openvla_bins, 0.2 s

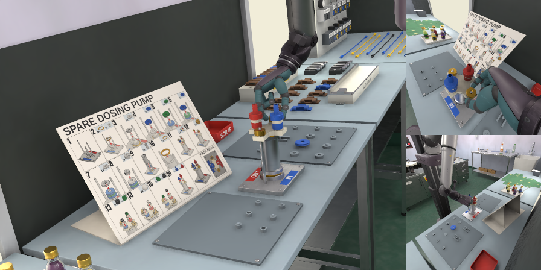R 186 -53 1317, 12 98 -16, -99 12 3, 19, tips 16 21 124, 15 66 125, 6 45 64, -10 41 57, -22 41 52. Base. Camera 1369, -13 -94 -32

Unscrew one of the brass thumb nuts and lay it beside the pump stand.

128 127 128 139 203 155 52 128 128 128 128 130 128 128 128 129 128 127 129 128 128 129 128 128 128
